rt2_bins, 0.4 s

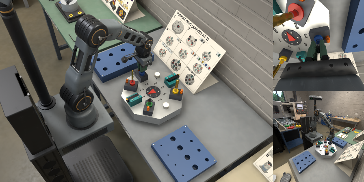R 451 71 156, 0 0 -100, 1 100 0, 11. Base. Camera -91 -718 1153, 34 52 -78, 85 -52 2

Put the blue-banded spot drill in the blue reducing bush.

0 128 128 126 128 128 128 178 128 128 128
